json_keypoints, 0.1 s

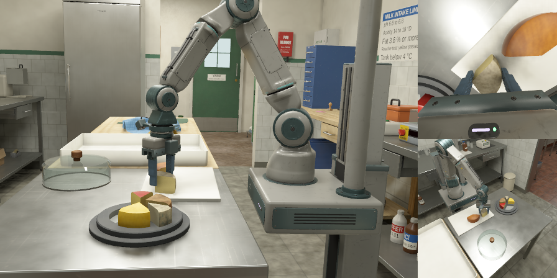R 443 92 45, 0 0 -100, -60 -80 0, 58. Camera 356 1150 345, -4 -98 -17, -100 3 3
{"arm": {"points": [443.5, 92.4, 164.8, 466.5, 123.6, 44.8, 420.4, 61.3, 44.8]}}

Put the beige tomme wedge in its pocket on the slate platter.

{"arm": {"points": [443.5, 92.5, 169.7, 465.6, 122.9, 49.7, 421.4, 62.1, 49.7]}}
